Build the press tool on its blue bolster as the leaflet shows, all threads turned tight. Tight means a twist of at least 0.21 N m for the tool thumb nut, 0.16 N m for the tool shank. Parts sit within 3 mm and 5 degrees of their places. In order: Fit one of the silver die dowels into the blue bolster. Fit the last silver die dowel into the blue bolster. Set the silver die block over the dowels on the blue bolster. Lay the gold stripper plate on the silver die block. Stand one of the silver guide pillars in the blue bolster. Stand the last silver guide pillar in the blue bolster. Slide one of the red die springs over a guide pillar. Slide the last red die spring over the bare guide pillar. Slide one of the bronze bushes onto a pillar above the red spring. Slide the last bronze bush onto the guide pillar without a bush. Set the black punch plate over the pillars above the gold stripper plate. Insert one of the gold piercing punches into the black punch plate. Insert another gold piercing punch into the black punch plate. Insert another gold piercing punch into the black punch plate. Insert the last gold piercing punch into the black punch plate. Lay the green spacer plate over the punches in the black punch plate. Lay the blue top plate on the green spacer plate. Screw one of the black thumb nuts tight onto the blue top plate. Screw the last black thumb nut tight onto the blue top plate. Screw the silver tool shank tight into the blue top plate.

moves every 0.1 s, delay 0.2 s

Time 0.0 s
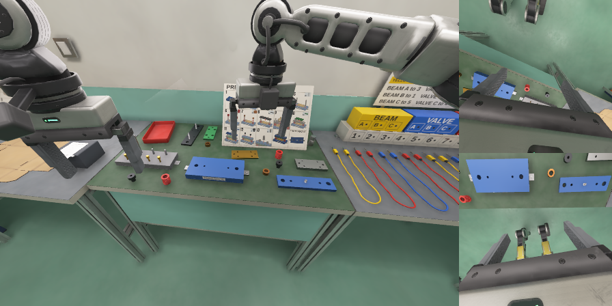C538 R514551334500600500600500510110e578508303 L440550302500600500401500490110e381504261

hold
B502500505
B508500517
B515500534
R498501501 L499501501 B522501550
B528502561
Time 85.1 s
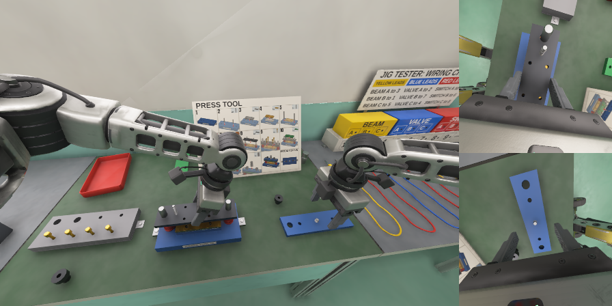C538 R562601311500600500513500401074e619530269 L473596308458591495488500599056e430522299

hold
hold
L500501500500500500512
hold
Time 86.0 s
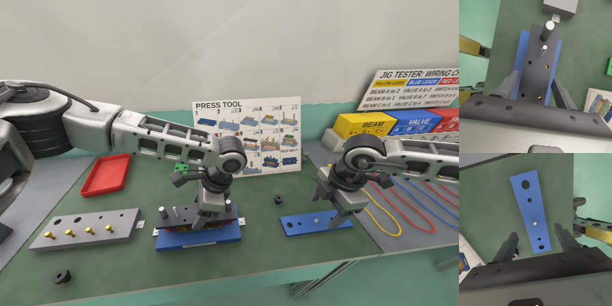C538 R562601311500600500513500401074e619530269 L474597308458591495488500599068e430522299

L498466501
L493470499500500499500e488480494
L477482497500500495500
L460494496501500492500
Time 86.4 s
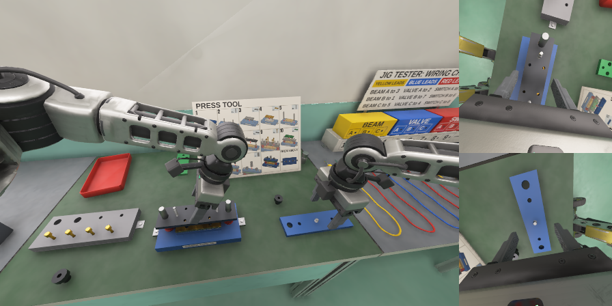C538 R562601311500600500513500401074e619530269 L473586308459591495488500599068e427515297

L446505495501500489500
L441511494501500488500
L439514494501500488500e429512453
L439515494502500488500e436511444
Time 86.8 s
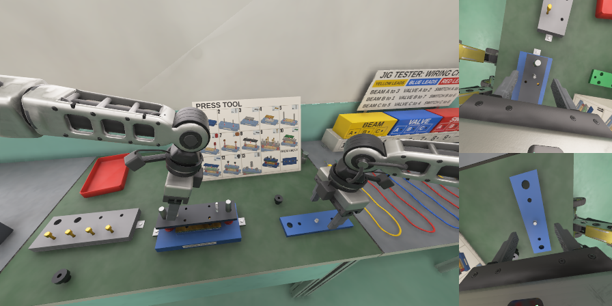C538 R562601311500600500513500401074e619530269 L455585307471596496488500599068e400516286

L438515494502500488500
L440515494501500488500
L447517494501500489500
L457519495501500492500
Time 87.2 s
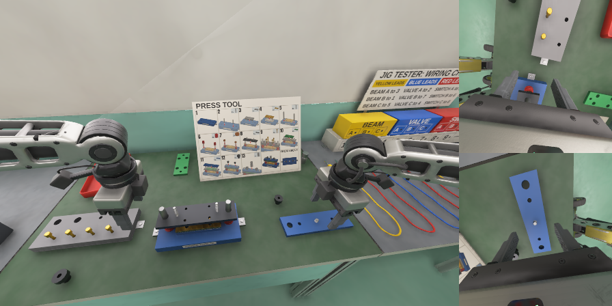C538 R563601311500600500513500401074e619530269 L429591304489599499489500599068e375522260

L473517497501500495500
L488512499
L497506500
hold
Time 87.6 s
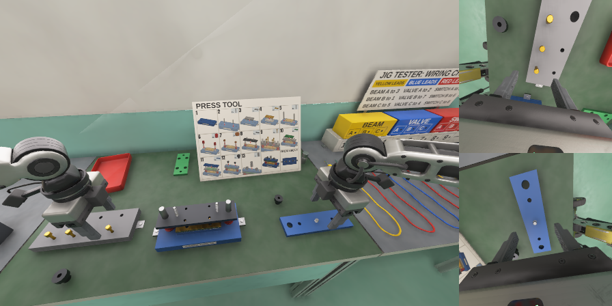C538 R563601311500600500513500401074e619530269 L414598302500600500489500599068e369527247

hold
L500500500
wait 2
L500509501500500500462
L501516501
